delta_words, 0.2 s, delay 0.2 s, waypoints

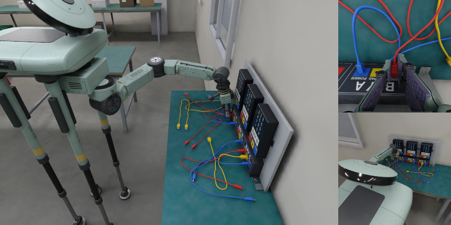R 318 724 969, 25 97 -1, 2 0 100, 11. Base. Camera 777, -1 59 81, 100 2 0

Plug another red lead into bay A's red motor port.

R up 1 away 1 tipright 1 close 11 B500500500
